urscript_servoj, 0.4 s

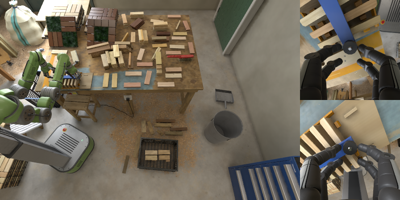R joints -24 20 51 30 135 126 -109, 574 17 854, 1 0 -100, -3 -100 0, 34, tips 18 -25 147, 18 25 147, -18 25 147, -18 -25 146. L joints 2 -6 47 78 104 165 105, 488 214 854, 1 0 -100, -100 -5 -1, 34, tips 19 25 147, 18 -25 147, -18 -25 147, -18 24 146. Torso joints 675. Base. Camera 127 -971 2091, 40 20 -89, 47 -88 2
servoj([-0.4120, 0.3483, 0.8893, 0.5307, 2.3628, 2.1974, -1.9070]) # right
rq_move(187) # right
set_thumb([0.018, -0.025, 0.147]) # right
set_index([0.018, 0.025, 0.147]) # right
set_middle([-0.018, 0.025, 0.147]) # right
set_ring([-0.018, -0.025, 0.146]) # right
servoj([0.0378, -0.1094, 0.8240, 1.3604, 1.8230, 2.8841, 1.8402]) # left
rq_move(186) # left
set_thumb([0.019, 0.025, 0.147]) # left
set_index([0.018, -0.025, 0.147]) # left
set_middle([-0.018, -0.025, 0.147]) # left
set_ring([-0.018, 0.024, 0.146]) # left
set_torso([0.675])
set_base([0.000, 0.000, 0.0000])

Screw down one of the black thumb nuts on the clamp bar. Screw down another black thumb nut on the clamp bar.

servoj([-0.3833, 0.3408, 0.9838, 0.3986, 2.4093, 2.1275, -2.7123]) # right
rq_move(235) # right
set_thumb([0.018, -0.017, 0.146]) # right
set_index([0.018, 0.016, 0.145]) # right
set_middle([-0.018, 0.017, 0.146]) # right
set_ring([-0.018, -0.017, 0.145]) # right
servoj([0.0217, -0.1789, 0.8887, 1.3586, 1.8189, 2.8896, 2.6729]) # left
rq_move(234) # left
set_thumb([0.019, 0.017, 0.146]) # left
set_index([0.018, -0.017, 0.146]) # left
set_middle([-0.018, -0.017, 0.146]) # left
set_ring([-0.018, 0.017, 0.145]) # left
set_base([0.000, 0.000, -0.0001])
